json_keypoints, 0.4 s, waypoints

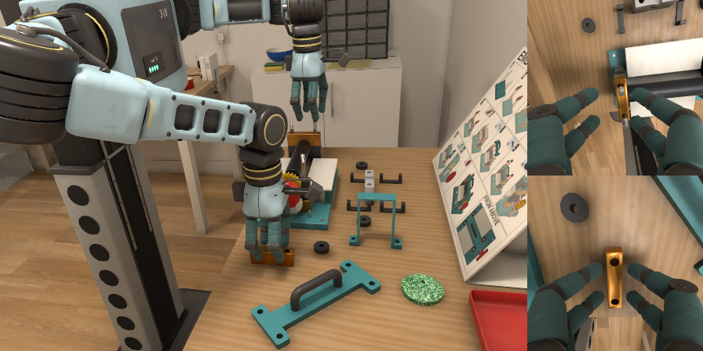R 383 -235 835, 0 0 -100, 0 -100 0, 27, tips 19 -21 131, 19 21 131, -19 21 131, -19 -21 131. L 411 90 965, 0 2 -100, -14 -99 -2, 36, tips 18 26 131, 19 -26 131, -19 -26 131, -19 25 131. Base. Camera 546 -757 1257, -26 85 -46, 96 24 -10
{"right": {"points": [383.3, -235.1, 955.4, 383.1, -212.2, 835.3, 383.1, -258.7, 835.4], "thumb": [18.7, -21.3, 131.2], "index": [18.6, 21.4, 130.7], "middle": [-18.6, 21.1, 130.9], "ring": [-18.6, -21.2, 130.7]}, "left": {"points": [410.8, 88.3, 1085.3, 407.0, 62.6, 964.9, 414.7, 117.7, 965.8], "thumb": [18.4, 26.2, 130.7], "index": [18.6, -25.6, 130.6], "middle": [-18.6, -25.8, 130.9], "ring": [-18.6, 25.5, 130.6]}, "base": [0.0, 0.0, 0.000]}

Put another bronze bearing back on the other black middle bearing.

{"right": {"points": [382.7, -234.7, 949.6, 382.7, -218.7, 829.5, 382.7, -251.2, 829.6], "thumb": [18.7, -13.8, 131.2], "index": [18.6, 14.4, 130.7], "middle": [-18.6, 13.8, 130.9], "ring": [-18.6, -14.3, 130.7]}, "left": {"points": [500.1, 142.7, 1067.7, 479.4, 122.6, 947.6, 520.4, 163.7, 947.7], "thumb": [18.4, 27.3, 131.0], "index": [18.6, -27.1, 130.5], "middle": [-18.6, -27.2, 130.8], "ring": [-18.6, 27.5, 130.6]}, "base": [0.1, 0.1, 0.000]}
